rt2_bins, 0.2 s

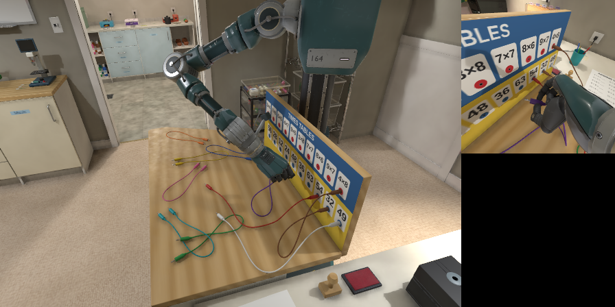R 237 -83 131, -40 28 -87, 59 81 -1, 1, tips 18 34 106, 19 56 107, 6 45 63, -10 43 56, -22 42 51. Base. Camera 963 -49 689, -80 -24 -55, -26 96 -4

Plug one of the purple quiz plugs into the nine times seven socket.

0 159 148 144 128 129 90 255 129 128 129 128 128 128 128 128 127 128 128 128 128 128 128 128 128 128
